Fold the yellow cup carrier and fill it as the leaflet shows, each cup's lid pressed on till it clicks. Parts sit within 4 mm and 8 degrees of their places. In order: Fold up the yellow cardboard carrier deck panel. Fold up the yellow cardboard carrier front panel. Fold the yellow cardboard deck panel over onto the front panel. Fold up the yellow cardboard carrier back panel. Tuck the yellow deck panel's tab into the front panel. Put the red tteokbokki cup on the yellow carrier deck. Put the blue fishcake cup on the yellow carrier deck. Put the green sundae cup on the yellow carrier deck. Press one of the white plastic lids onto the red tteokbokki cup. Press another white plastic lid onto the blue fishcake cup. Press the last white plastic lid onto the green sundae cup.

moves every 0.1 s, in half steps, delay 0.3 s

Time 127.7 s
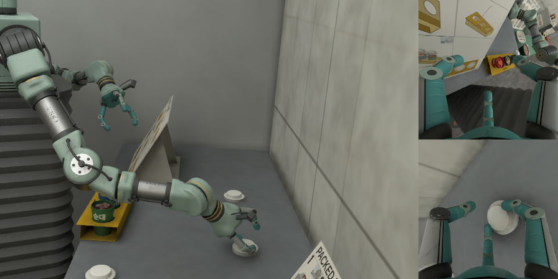C517 R536664556565564541446577466050t500469646i530516647m470516647e428614537 L430617669546557432521419445098t500557647i549472647m451472647e349603749

R496490500
R496478500
R498456500
R498438502
R498430502
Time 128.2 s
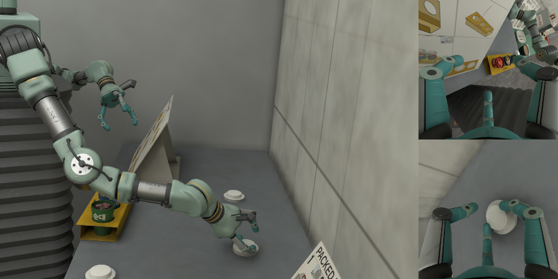C517 R536664556565564541446577466046t500472645i529514646m471514646e428614536 L430617669546557432521419445098t500557647i549472647m451472647e349603749

R498434502e500486482
R498452502e501490492
R496474502
hold
hold
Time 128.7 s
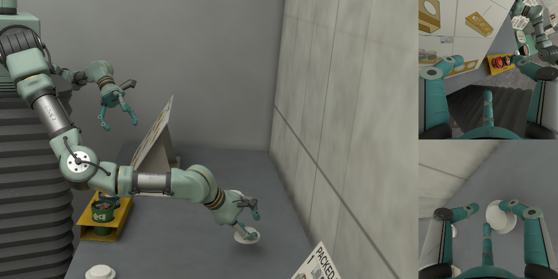C517 R536653556565564541446577466045t500473645i528514646m471514646e427611531 L430617669546557432521419445098t500557647i549472647m451472647e349603749

hold
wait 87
R479490510500496500500
R459486522500490500500
R432478537500484500500
R413474547500480500500
